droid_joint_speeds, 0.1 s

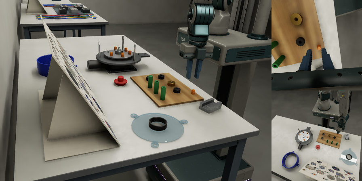R joints -31 34 14 133 -30 16 -8, 321 243 83, -1 0 -100, -98 19 0, 23. Torso joints 611. Base. Camera 897 981 431, -38 -82 -42, -91 40 4

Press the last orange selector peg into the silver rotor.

[-0.20, 0.19, -0.16, -0.06, -0.07, -0.16, 0.13, 0.79, 0.000, 0.000, 0.000, 0.00]
